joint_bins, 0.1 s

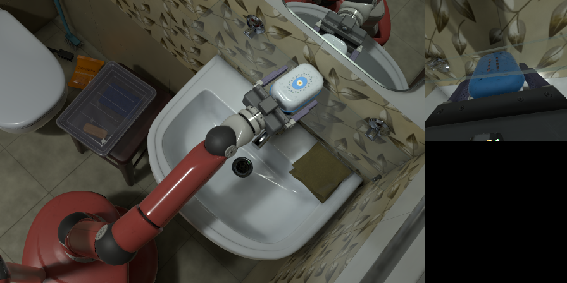R joints -51 -27 -88 69 121 -16 29, 311 -580 1117, 57 -82 9, 82 57 1, 98. Torso joints 175. Camera -131 -268 2046, 32 -11 -94, -4 -99 10

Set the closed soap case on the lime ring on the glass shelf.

131 129 130 130 129 128 128 228 128
